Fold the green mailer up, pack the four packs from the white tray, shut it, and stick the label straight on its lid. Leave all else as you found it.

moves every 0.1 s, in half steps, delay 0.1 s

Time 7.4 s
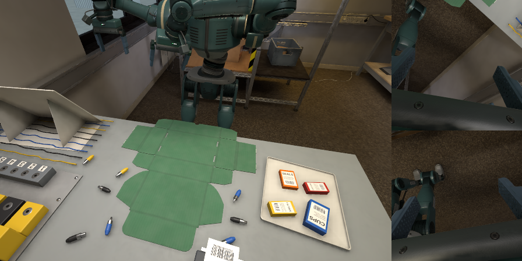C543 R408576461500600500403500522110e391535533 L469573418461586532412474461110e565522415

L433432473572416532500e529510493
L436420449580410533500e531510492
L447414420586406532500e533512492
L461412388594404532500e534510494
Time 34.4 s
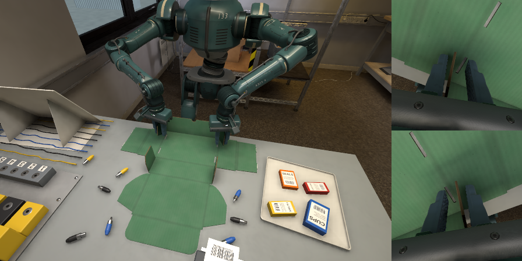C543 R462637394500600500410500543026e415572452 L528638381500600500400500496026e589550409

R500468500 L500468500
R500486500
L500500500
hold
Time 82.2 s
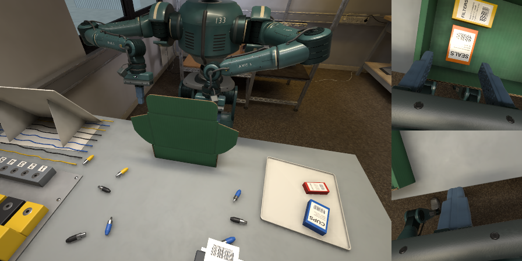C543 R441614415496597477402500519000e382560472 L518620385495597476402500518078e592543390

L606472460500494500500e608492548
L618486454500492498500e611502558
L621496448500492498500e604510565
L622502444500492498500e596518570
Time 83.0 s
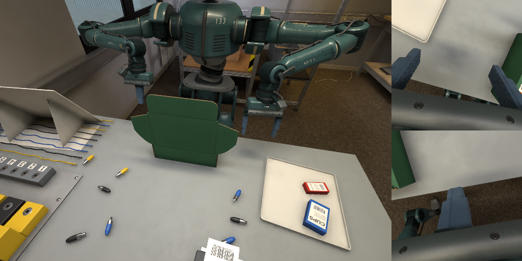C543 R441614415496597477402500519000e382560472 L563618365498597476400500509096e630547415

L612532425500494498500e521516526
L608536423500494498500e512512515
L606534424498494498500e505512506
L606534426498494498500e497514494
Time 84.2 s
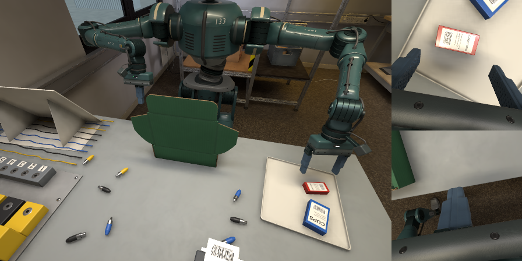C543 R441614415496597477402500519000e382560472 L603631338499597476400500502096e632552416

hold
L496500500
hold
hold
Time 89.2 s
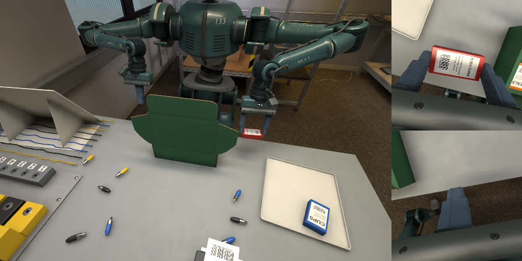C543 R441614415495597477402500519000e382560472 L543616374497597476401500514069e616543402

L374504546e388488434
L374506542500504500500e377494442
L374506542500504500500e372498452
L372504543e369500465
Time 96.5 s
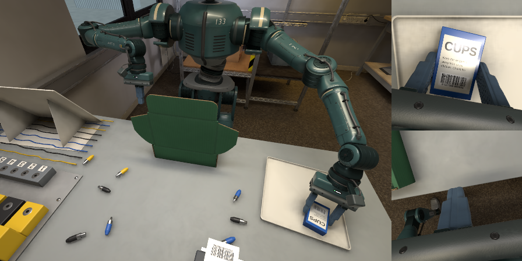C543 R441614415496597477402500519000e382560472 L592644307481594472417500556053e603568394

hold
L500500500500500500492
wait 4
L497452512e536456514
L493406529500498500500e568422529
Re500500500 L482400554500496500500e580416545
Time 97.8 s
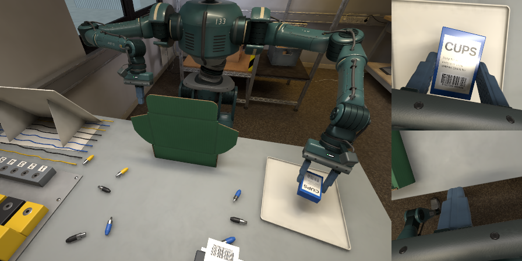C543 R441614415496597477402500519000e382560472 L582622330483594470413500550053e624549408

L435480616500490502500
L431484617500488502500
L431484619502488502500e521488530
L424484611502488500500e507486511
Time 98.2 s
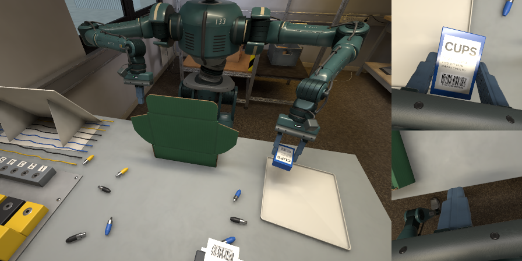C543 R441614415496597477402500519000e382560472 L570619351485594469410500543053e631547417

L417486602502490500500e489488489
L407490587502490500500e470482465
L398490576502490502500
L390492563502492502500
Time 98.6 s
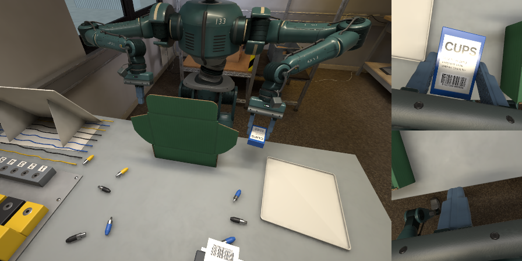C543 R441614415495597477402500519000e382560472 L551616369488594468407501536053e626543411

L381494554502494502500
L376496544502494502500e380474421
L370496543502492500500e369472426
L370494541500492500500e358482440
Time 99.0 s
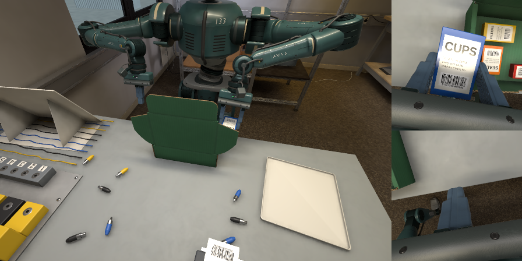C543 R441614415495597477402500519000e382560472 L522614380490594467405501530053e602538395

L370496541500494502500e358490456
L372496539500494502500
L371494537500494502500
L372494539502494502500
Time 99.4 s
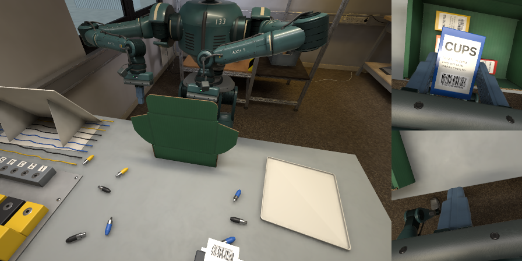C543 R441614415495597477402500519000e382560472 L498613386492594467403500526053e572537388

L379496538502494500500e374506506
L422498525500496500500e419500509
hold
hold
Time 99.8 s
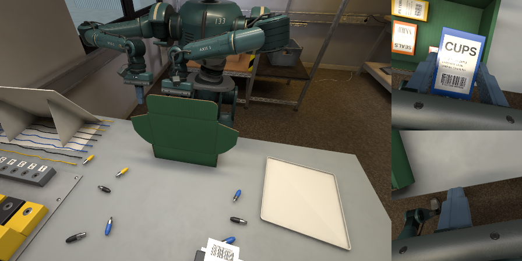C543 R441614415496597477402500519000e382560472 L481613392493594467403500523053e554538389

hold
hold
hold
B495500501
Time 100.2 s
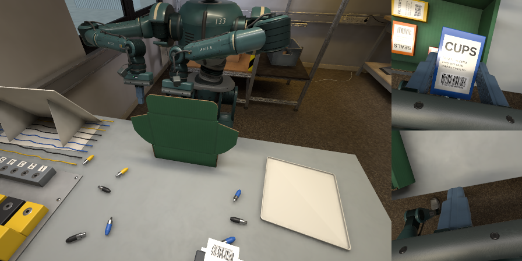C543 R441614415496597477402500519000e382560472 L482613392492594467403500523053e555538389

B483499504
L500498502 B467497509
B456495512
B453495512
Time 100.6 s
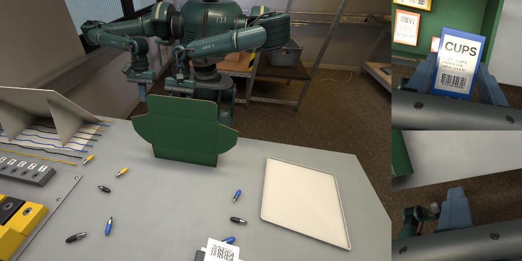C543 R444614425496597477401500516000e384560481 L486613402493594467402500521053e558538401

B460496510
B473498507
hold
hold
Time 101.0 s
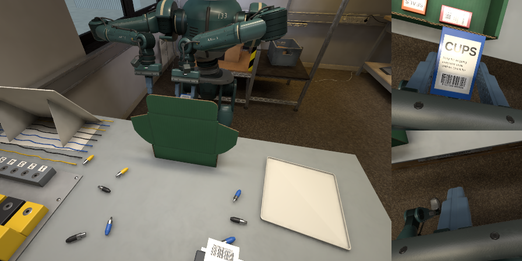C543 R447614436496597476401500514000e386560490 L489612415494594466402500519053e562538414

hold
hold
hold
hold
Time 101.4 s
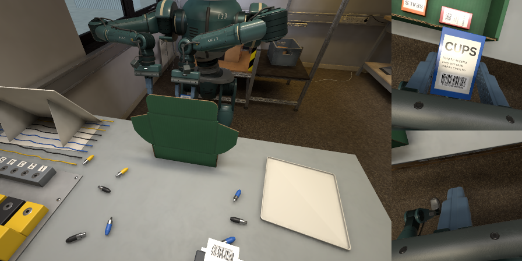C543 R447614435497597477401500514000e386560490 L489613413494594467402500519053e562538413

hold
hold
hold
L491508453
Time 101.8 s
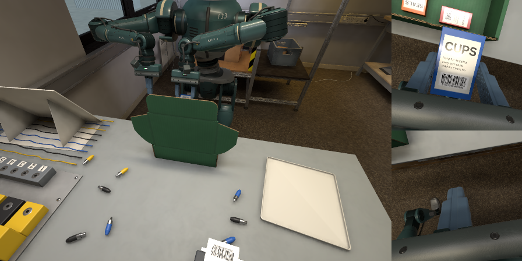C543 R447614435497597477401500514000e386560490 L489613413494594467402500519053e562538413

L479516403
L475520379
L475520379e482530497
L476520381e472532500
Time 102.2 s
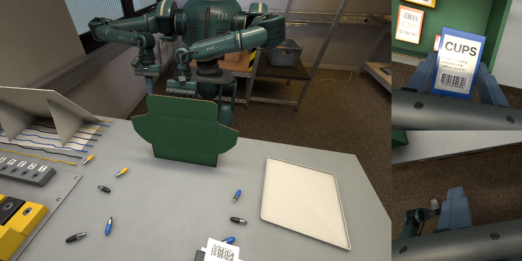C543 R447614435496597477401500514000e386560490 L485617391494594467402501519053e560544413

L476524389498500502500e466536502
L483554429e470546502
L494584470e480552501
L500602494e484558503
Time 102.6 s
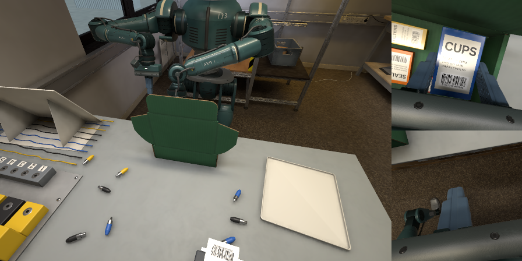C543 R447614435497597477401500514000e386560490 L481630376494594467402500519053e554553413

L498600498e480560505
L498574498e488542507
L500544500
L500516500
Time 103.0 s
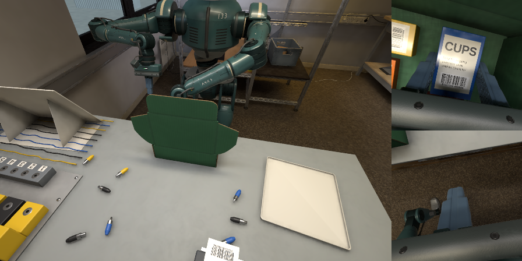C543 R447614435497597477401500514000e386560490 L481643376493594467402500519053e551562414

L500510502500500500511
hold
hold
hold
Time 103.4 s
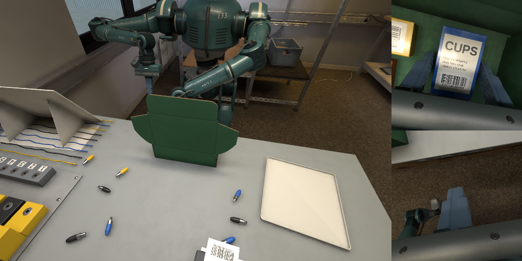C543 R447614435497597477401500514000e386560490 L481644376493594467402500519064e551563414

L500498500
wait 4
L500500498
hold
hold
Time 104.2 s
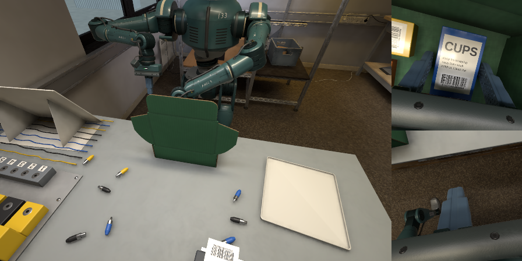C543 R447614435497597477401500514000e386560490 L481644375493594467402500519064e551563414

hold
R515464455496466498540 L500468504
R532428410490434497540 L503434508
R540408387488418495540 L509404511498504500500
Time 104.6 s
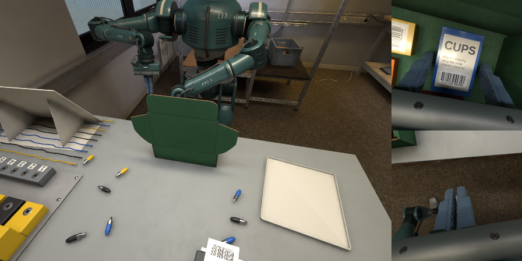C543 R451605423506596473401502485017e387558485 L481636376493594466402500519064e553559413

R542410389488416495537 L519396517500512500460e545428491
R540410391487416493500 L537406513498528502460
R539412393488416495500 L559432508498544502460
R538412391486416495500 L579454504496560502460
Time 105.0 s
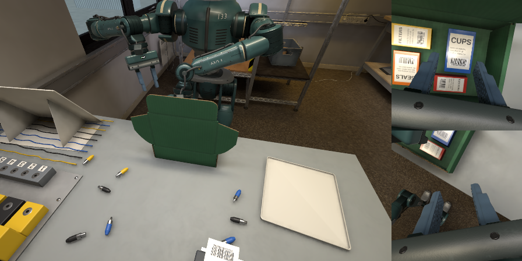C543 R458588404524594475422503437049e394554470 L488619379486593467407499537040e567547411

R538414391486420495500e564470413 L588466502496568502460
R533426397488430495500 L592480501494572502500
R527434400490440497500 L592486501494572502500e622504523
R520454408492456499500 L580496502496562502500e602512527
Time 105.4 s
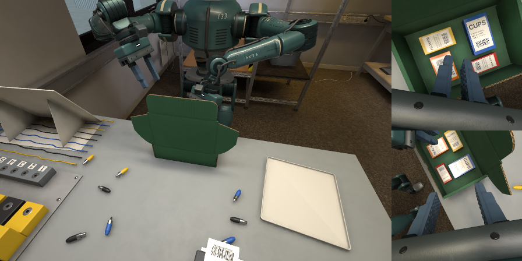C543 R465572382540591485465500406050e410548452 L507614379469592476436499577004e594546414

R512470417494474500500 L566500499496552502500e576516525
R504480421496482500500 L556504500496546502500e558514522
R503486434496488500500 L554508500496542500500e552518522
R501494462498494500500 L558528502498544500500e546526521
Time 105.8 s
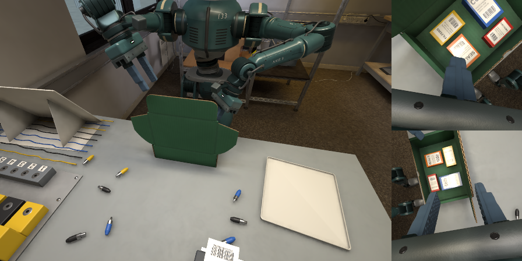C543 R468566366543590489481498402050e428542441 L520615380461591486467500594000e608549419

L552540502498538500500e533532516
L530528500498524500500
R496502498
L500502500
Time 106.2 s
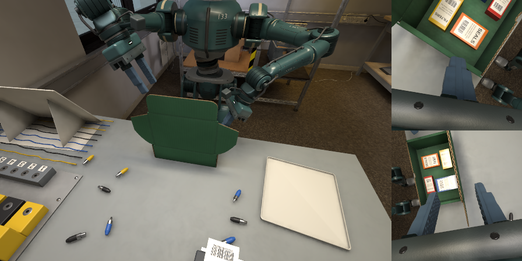C543 R468566364543590489481497402050e430542440 L527620380458591494485500599000e613553421

hold
hold
R506514502 L498514498
R514530501502500500496 L496530498
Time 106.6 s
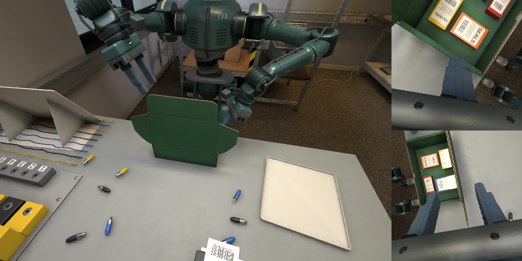C543 R468567364543590489481497402050e430542440 L527621380458591494484500599000e613554421

R520544499 L496536498
R524548496500500500500 L500530498
R526550496498500500500 L500526498
R524546496498500500460 L500522500
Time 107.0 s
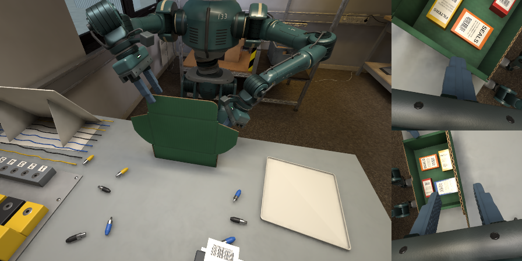C543 R473577364543590489481497402046e430548439 L526628380458591494484500599000e611557420

R514532497498500500460 L500516500
R504514496498500500463
R500502498
R500500498
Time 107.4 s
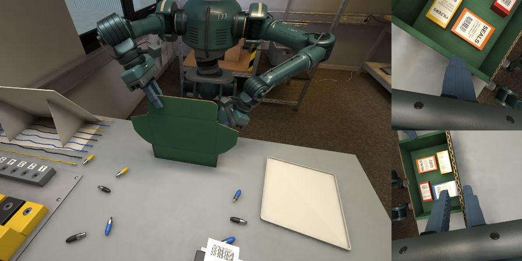C543 R475581364543590488481496402010e429550439 L526628380458590493484500599000e611557420

hold
hold
hold
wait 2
R500500498498500500500
